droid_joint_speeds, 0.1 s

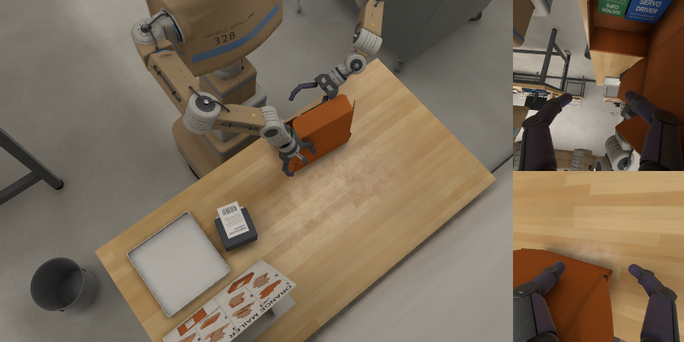R joints 93 9 -112 74 -45 -3 -116, 526 -51 137, 32 30 -90, 9 -95 -29, 93, tips 0 -57 146, 0 53 147. L joints 69 38 -75 97 -50 20 -28, 384 49 215, -9 -82 -57, 99 -2 -14, 78, tips 0 48 146, 0 -47 147. Torso joints 566. Base. Camera 864 -560 1613, -26 23 -94, 61 79 3

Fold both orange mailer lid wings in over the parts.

[-0.41, -0.78, -0.16, -1.09, 0.19, 0.17, -0.14, 0.27, 0.000, 0.020, 0.002, 0.000, 0.000, 0.000, 0.00, 0.00, 0.00, 0.00, 0.00, 0.00, 0.00, 0.38, 0.000, 0.000, 0.000, 0.000, 0.000, 0.000, 0.000, 0.000, 0.000, 0.00]
